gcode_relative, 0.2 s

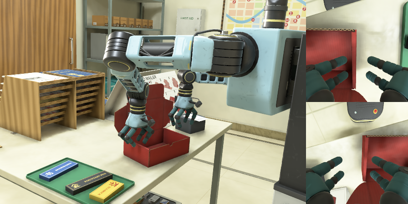R 453 -118 108, 1 0 -100, 4 100 0, 60, tips 19 -38 120, 19 39 120, -19 38 120, -19 -38 120. L 473 144 71, 1 0 -100, 4 100 0, 38, tips 19 28 112, 19 -27 112, -19 -27 112, -19 27 112. Base. Camera -336 911 516, 67 -70 -23, -72 -70 5

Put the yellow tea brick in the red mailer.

T1 G91 G1 X0.4 Y0.3 Z0.5 A0.0 B0.0 C0.0 S60.7
T2 G91 G1 X-3.7 Y9.0 Z19.2 A0.0 B0.0 C0.0 S39.7
